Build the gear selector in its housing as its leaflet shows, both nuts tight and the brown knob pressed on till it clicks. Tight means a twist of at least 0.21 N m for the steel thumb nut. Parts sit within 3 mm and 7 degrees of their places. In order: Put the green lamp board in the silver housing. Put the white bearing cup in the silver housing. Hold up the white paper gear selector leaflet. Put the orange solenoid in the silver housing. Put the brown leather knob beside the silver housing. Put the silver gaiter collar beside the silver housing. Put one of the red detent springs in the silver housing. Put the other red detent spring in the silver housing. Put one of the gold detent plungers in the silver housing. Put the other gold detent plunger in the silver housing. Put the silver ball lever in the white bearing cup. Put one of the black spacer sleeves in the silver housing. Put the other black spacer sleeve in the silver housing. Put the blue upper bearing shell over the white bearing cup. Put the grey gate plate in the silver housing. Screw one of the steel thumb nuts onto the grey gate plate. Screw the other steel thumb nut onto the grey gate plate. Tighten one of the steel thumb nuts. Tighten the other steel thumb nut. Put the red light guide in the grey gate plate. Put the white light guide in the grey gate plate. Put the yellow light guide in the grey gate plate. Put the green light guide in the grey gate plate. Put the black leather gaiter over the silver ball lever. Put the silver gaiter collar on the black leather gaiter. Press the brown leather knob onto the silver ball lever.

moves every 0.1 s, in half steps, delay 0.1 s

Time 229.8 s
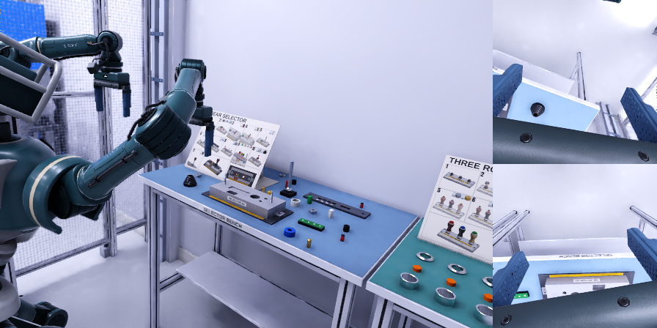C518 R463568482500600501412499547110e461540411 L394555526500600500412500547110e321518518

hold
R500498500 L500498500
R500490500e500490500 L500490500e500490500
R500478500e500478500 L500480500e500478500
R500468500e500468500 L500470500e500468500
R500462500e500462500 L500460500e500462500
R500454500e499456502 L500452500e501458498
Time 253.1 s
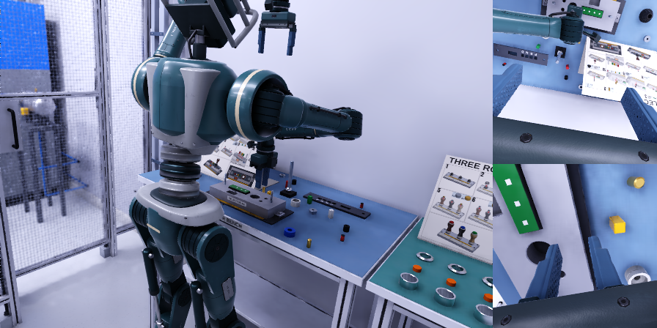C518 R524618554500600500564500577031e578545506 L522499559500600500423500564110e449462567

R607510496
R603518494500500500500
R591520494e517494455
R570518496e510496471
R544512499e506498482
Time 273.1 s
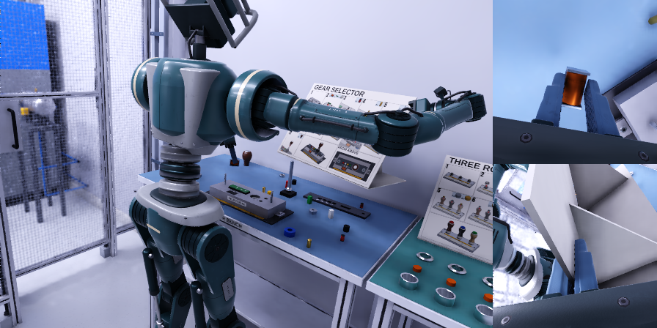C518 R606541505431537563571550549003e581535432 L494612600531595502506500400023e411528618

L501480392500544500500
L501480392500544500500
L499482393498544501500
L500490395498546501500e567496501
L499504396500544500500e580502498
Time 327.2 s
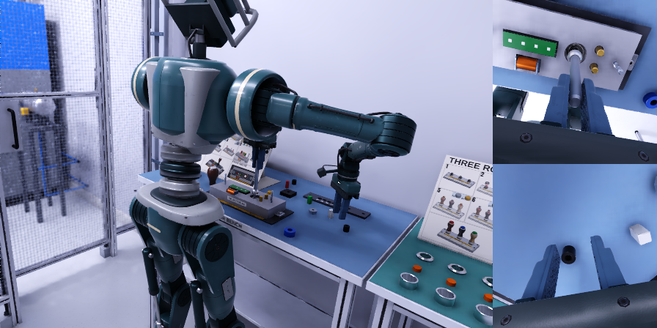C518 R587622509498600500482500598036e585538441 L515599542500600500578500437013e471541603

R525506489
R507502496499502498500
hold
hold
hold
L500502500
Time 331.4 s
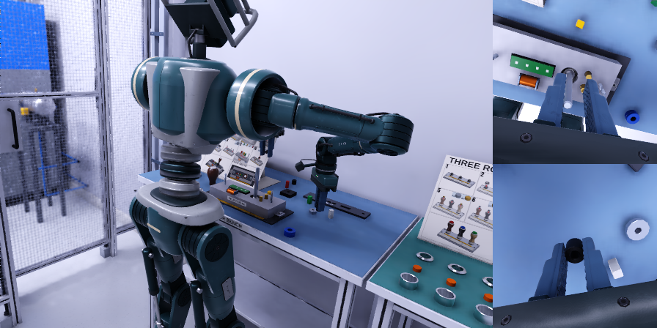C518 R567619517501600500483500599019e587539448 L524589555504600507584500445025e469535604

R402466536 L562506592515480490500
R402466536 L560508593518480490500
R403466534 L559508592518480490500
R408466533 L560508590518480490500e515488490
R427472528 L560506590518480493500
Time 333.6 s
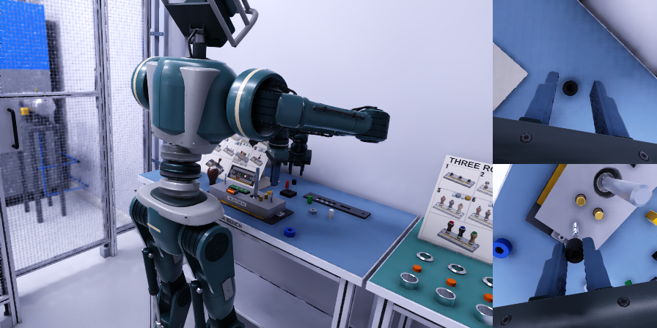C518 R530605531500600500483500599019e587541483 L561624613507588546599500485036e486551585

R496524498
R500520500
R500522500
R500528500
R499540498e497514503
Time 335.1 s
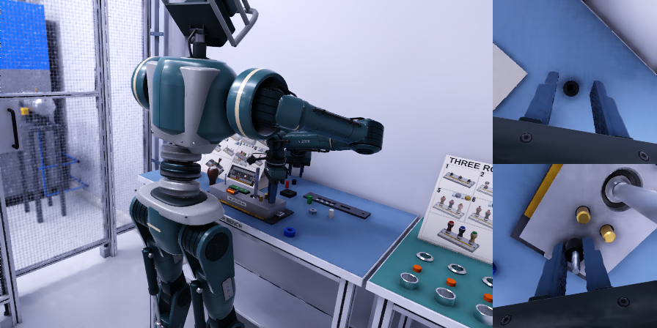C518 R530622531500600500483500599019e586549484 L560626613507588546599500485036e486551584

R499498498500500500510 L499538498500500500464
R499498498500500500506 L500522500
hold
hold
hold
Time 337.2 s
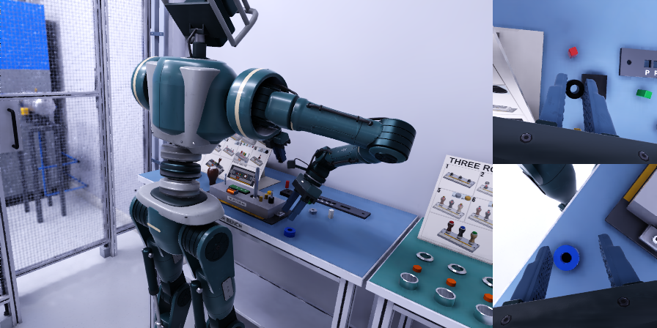C518 R541620497450586492483499599052e582540435 L539601587537588530563500422019e458532611

R504504492e499500498 L401506466500572500500e388486532
L401514463500572500500e392492521
L400516462498572501500
L398518463498574501500
L399516465500572500500
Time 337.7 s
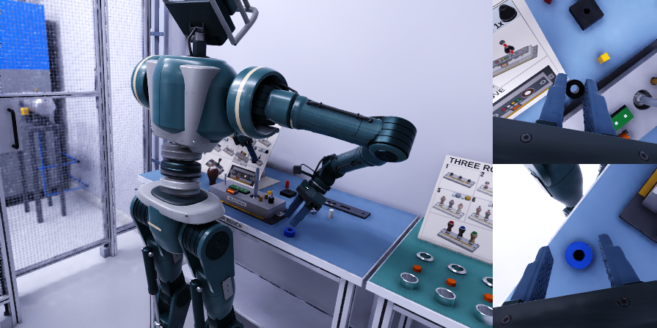C518 R542622494446584491483499599052e582539434 L512602577547588500500501400019e429528619

L404514466499568498500
L410514468499562498500e419498485
R500500500 L432510476500548500500e434510487
L455506483498532501500e456522488
L476504494498518501500
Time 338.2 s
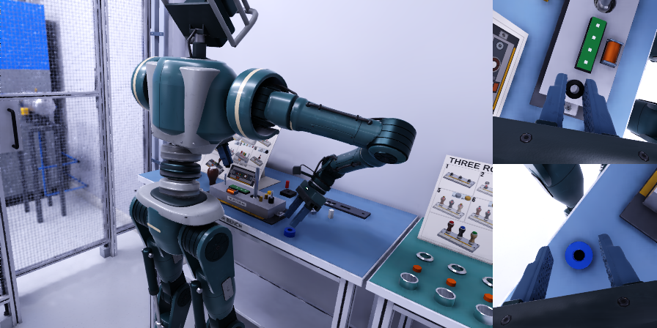C518 R542622494446584491483500599052e581540434 L487605568540588474444501417019e405527616

hold
hold
hold
L509512495
L517522489
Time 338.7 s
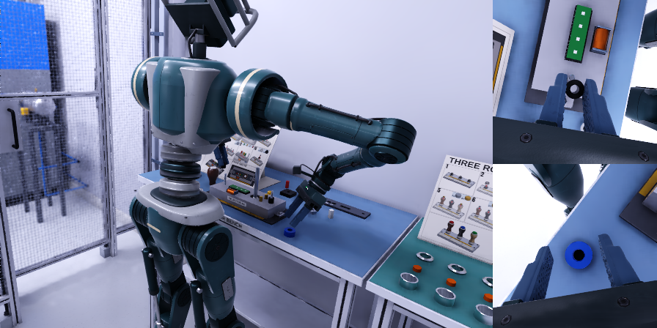C518 R542622494446584491483500599052e582540434 L484606568537588470437500422019e402529615

L514520491
L507512496
L502512499
L500516500
L500522500
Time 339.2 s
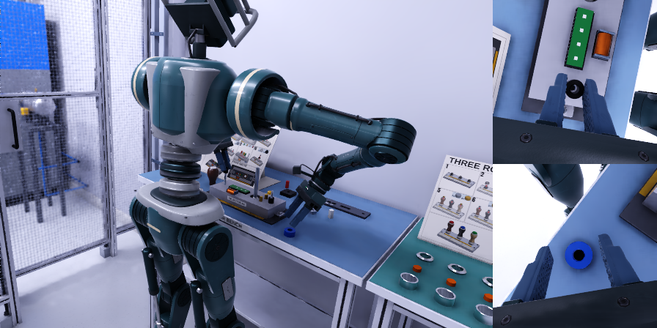C518 R542622494447584491483500599052e582540434 L487611566537588470438500422019e407532617

L500530500
L501538502
L500542500
L500534500
L500522500
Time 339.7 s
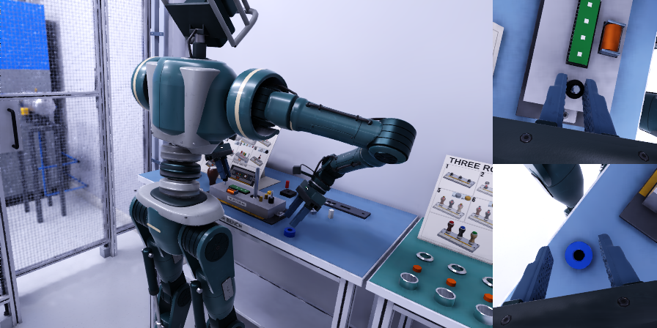C518 R542622494447584491483500599052e582540434 L487620566537588470437500422019e409537617

L500510500
hold
hold
R502518499
R504534499
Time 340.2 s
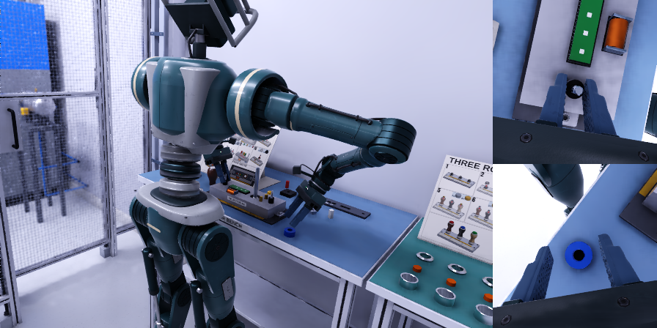C518 R542622494446584491483500599052e582540434 L487623566537588470437500422019e410539617

R503538497498498501500
R502534499
R500522500
hold
R500500500
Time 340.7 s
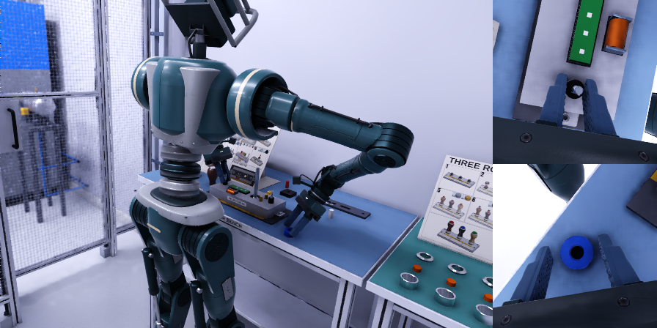C518 R543631494446584490482500598052e583543437 L487622566537588470437500422019e410539617

R500498500500500500460 L500500500500500500510
R500500500500500500460 L500500500500500500506
R500500500500500500460
R500500500500500500460
hold
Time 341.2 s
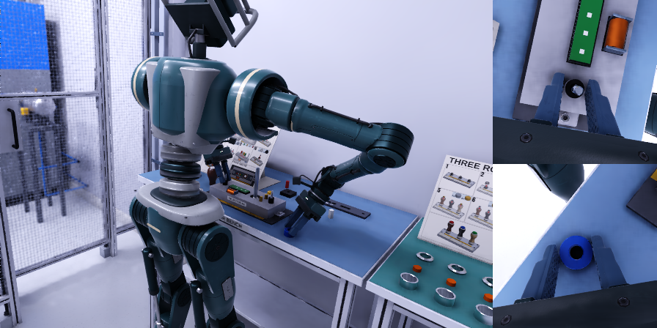C518 R543631494446584490482500598035e583543437 L487622566537588470437500422025e410539617

hold
R498496501 L500496500
R495476507500504500500 L500474500e500480500
R490452519500506500500 L497450503501498502500
R476436543500512500500 L484442519504492505500
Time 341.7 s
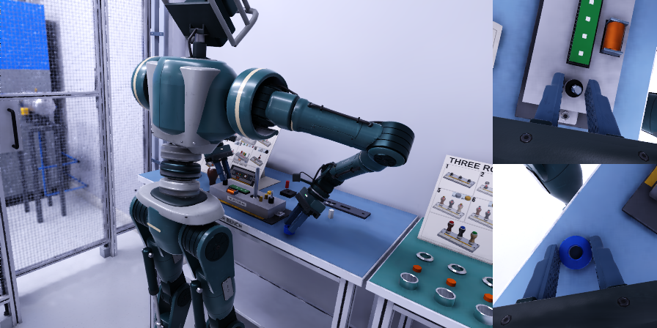C518 R542627495446584491484500599034e583542437 L487618566537588471438500422025e410537617

R464430562500520500500 L473450539508484509500
R458426572500522500500 L463474555509476514500
R458426575500522500500 L456498563510472518520
R458426575500524500500 L453508568510470521500
R458428575501524502500 L452508570510468521500
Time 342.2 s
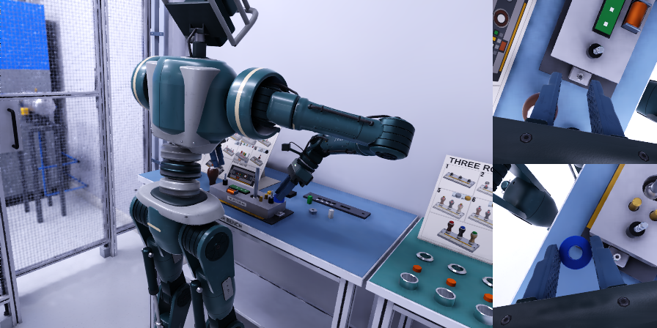C518 R532607513446584501502500600034e585540443 L477610579530594484454500411034e397530614

R458428575501524502500e516484562 L450506568508468519500
R458430575498524501500e517476572 L450508568507470520500
R456442579498524501500 L450510568505470522500
R455460580501524502500 L450518565505468522500
R463488568501522502500 L454542563504470520500
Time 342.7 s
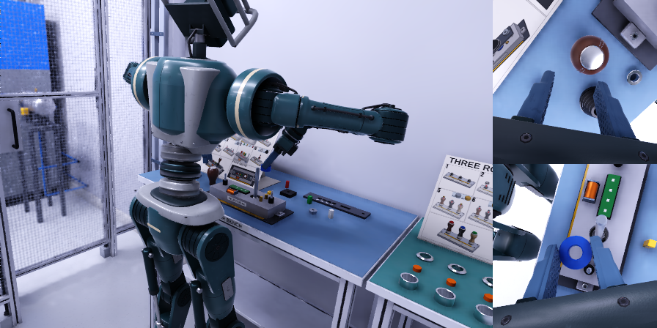C518 R520589534447584513525501597034e589536461 L463613598514599497483500401045e387530609

R475508548500516500500 L457564557501474520500
R487512524 L466560544500480516500e511524504
L478544529501486510500
L488522513501492504500
hold
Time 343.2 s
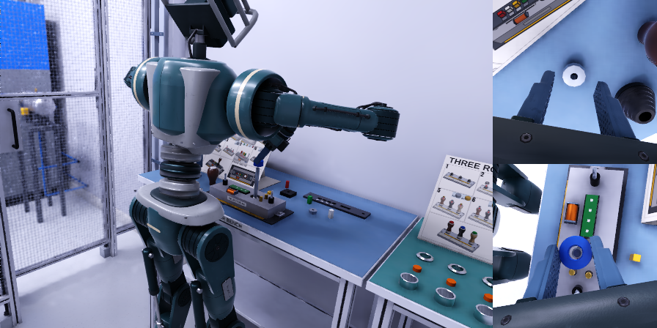C518 R515590543449584518534500594034e589537474 L454626610500600500503500400045e388534610

L500500500
R500500500
hold
R499506498
R499514498
R499520498
R500526500
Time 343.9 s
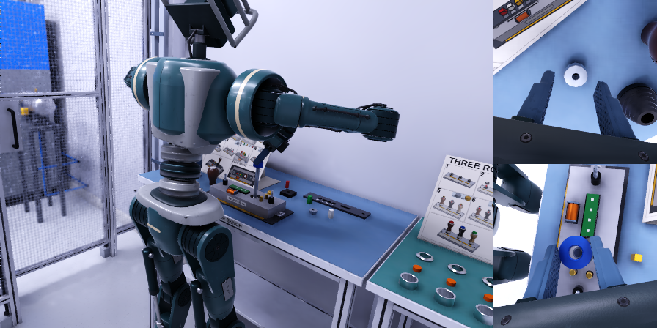C518 R515591542449584518534500594034e589538473 L454626610500600500503500400045e388534610

R500540500
R500552500
R499558498e497522503
R499558498e497522503
R500558500e495526504
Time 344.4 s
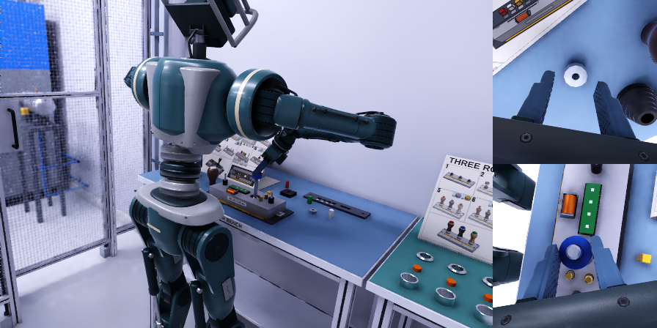C518 R515603542449584518534501594034e588543474 L454626610500600500503500400045e388534610

R500558500e495526504
R500550500
R500538497
R502522499
hold
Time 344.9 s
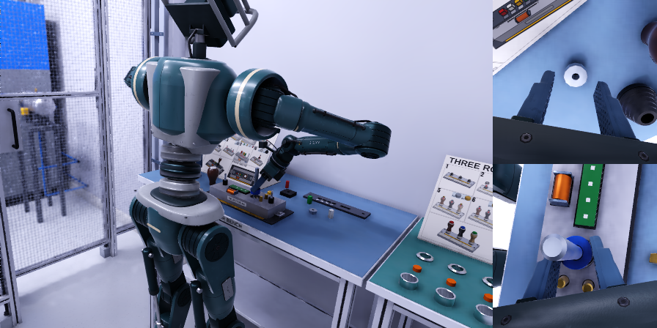C518 R515617542449584518534500594034e587550475 L454626610500600500503500400045e388534610

R500500500
hold
hold
hold
R501502502
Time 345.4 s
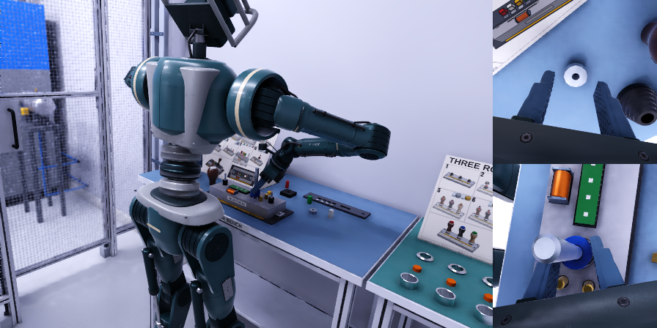C518 R515618542449584518534500594034e587550475 L454626610500600500503500400045e388534610

R503506503
R500508503
R498510501
R500510500
R500508500
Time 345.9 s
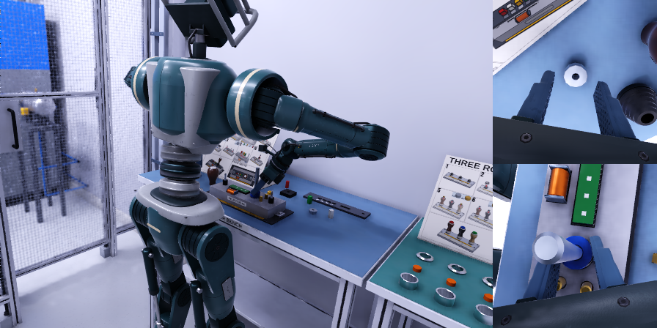C518 R515620543449584518534500594034e587551476 L454626610500600500503500400045e388534610

R500508500
R500510500
hold
hold
hold
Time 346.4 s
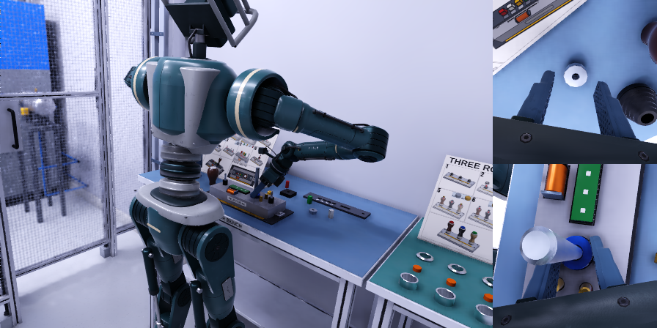C518 R515622543449584518534500594034e586552476 L454626610500600500503500400045e388534610

R500500500500500500510
R500500500500500500507
hold
hold
R500486500
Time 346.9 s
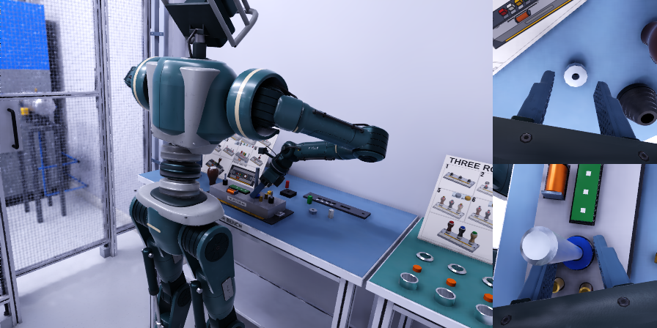C518 R515622543449584518534500594041e586552476 L454626610500600500503500400045e388534610

R500464500
R500438500
R500416500
R501402502e512448492
R501398502
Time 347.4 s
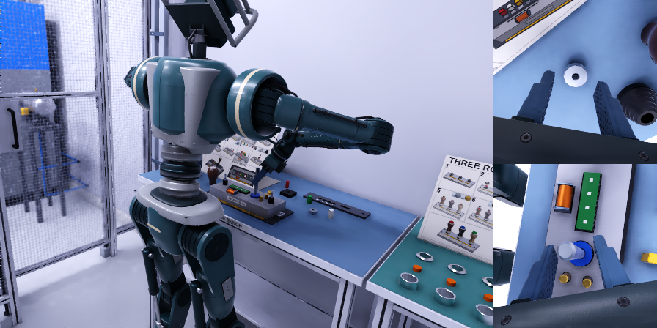C518 R515606543449584518534500594041e588546475 L454626610500600500503500400045e388534610

R524422506499504496500
R562464518495508488500
R590502526493512482500
R596528527492512481500
R597542525492512481533
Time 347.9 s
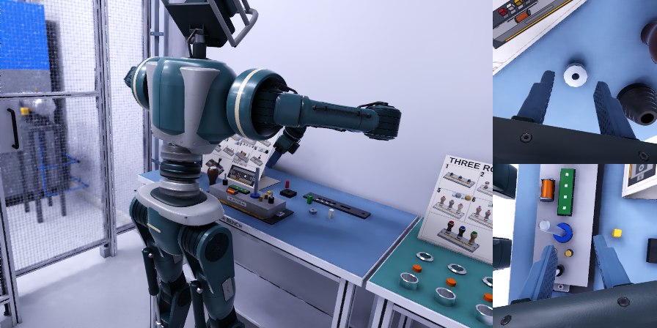C518 R529594547459589518540500592041e589536472 L454626610500600500503500400045e388534610

R596548524490512482500e499498511
R593550523490512482500
R593550523490512479500
R593550523490512479500
R595550522490512482500
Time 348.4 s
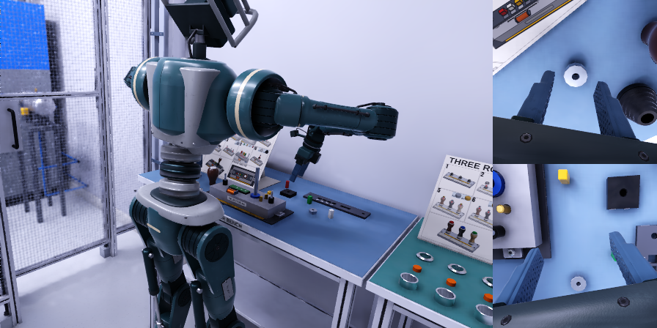C518 R555607553476596513551500586074e589537475 L454626610500600500503500400045e388534610

R595550522490512482500
R595548522490512482500
R592546522490512482500
R592548522489512481500
R578540521490512485500
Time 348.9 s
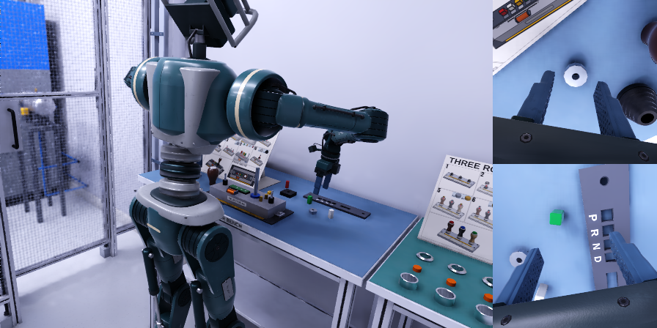C518 R581621559493600505560501580074e587541484 L454626610500600500503500400045e388534610

R558528516492508488500
R535518507496504493500
R515508503
hold
hold
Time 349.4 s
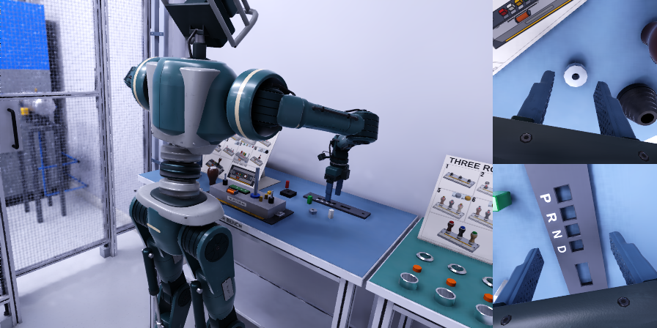C518 R592627562500600500564500576074e584544492 L454626610500600500503500400045e388534610

hold
R497514503
R494528502
R494534502
R498530501
hold
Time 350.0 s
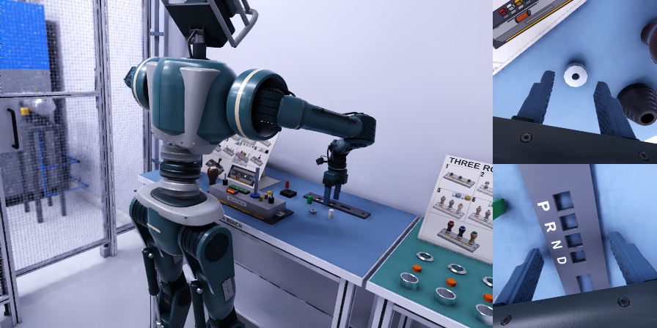C518 R591632562500600500565500576074e583547494 L454626610500600500503500400045e388534610

R500506500
R500500500
R500500500500500500460e500492503
R500498500500500500460
R500498500500500500460
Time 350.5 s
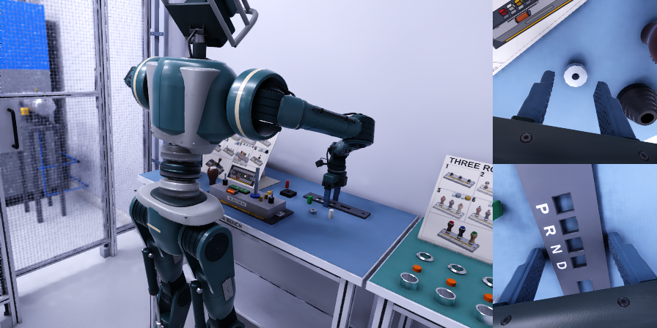C518 R591634562500600500565500576066e583547494 L454626610500600500503500400045e388534610

R500502500499500498460
R502502499499500498490
R502502499500500500490
R499488498500500500490
R494466500
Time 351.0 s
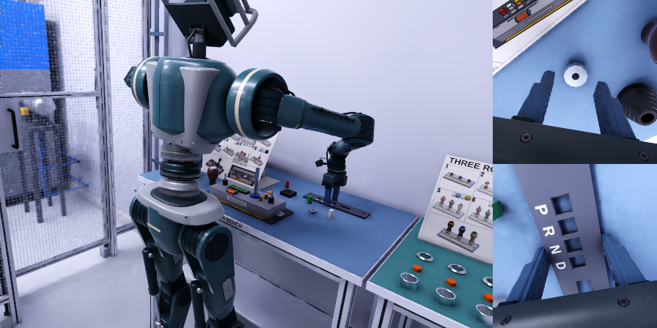C518 R591633562500600500564500576058e583547495 L454626610500600500503500400045e388534610

R479442502
R453428503
R432432500
R415446501
R408456502
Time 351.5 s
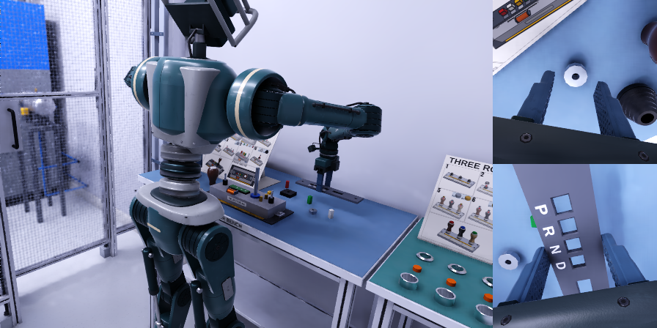C518 R579618563501600500564499576058e585539491 L454626610500600500503500400045e388534610

R406458503
R405456502500500503500
R405456502
R405458502e487476534
R405462502
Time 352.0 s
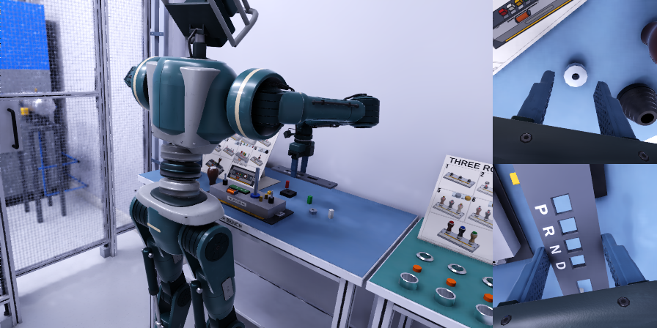C518 R553606563500600500564500576058e584533496 L454626610500600500503500400045e388534610

R403466503
R402468502
R402468502
R402470502
R415474501
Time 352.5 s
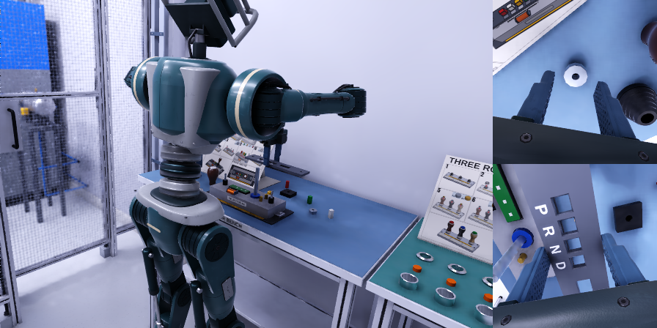C518 R526597564500600500564500576058e578529508 L454626610500600500503500400045e388534610

R436480502
R462488501
R484496500
hold
hold
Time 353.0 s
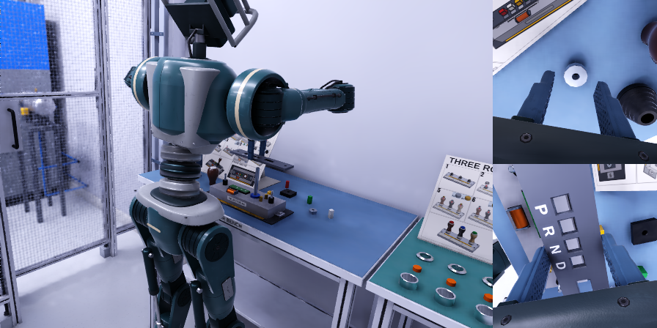C518 R514593564500600500564500577058e572527517 L454626610500600500503500400045e388534610

hold
R487498485
R471498469
R464496460e491490508
R462496458e494490508
R466498463e492496509 Le501496502
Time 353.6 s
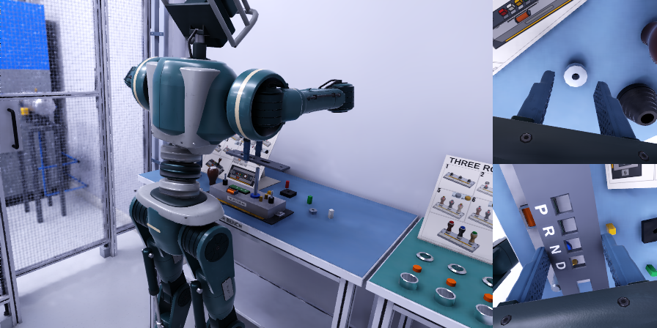C518 R509593558500600501564500577058e571526517 L454626610500600500503500400045e388535610

R471500469
R485504482
R495506494
R499512498
R500516500
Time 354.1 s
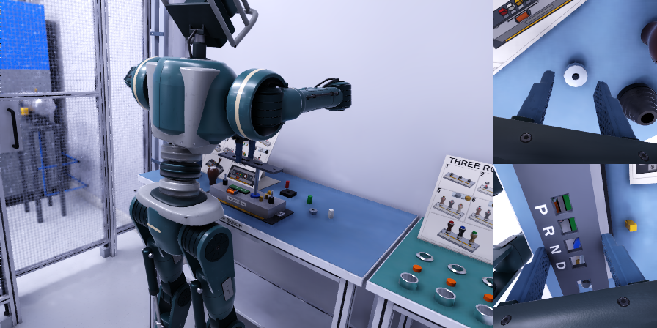C518 R503594552500600500564500577058e570526519 L454626610500600500503500400045e388534610

R500528500
R502540499
R500548500
R500552500
R500544500
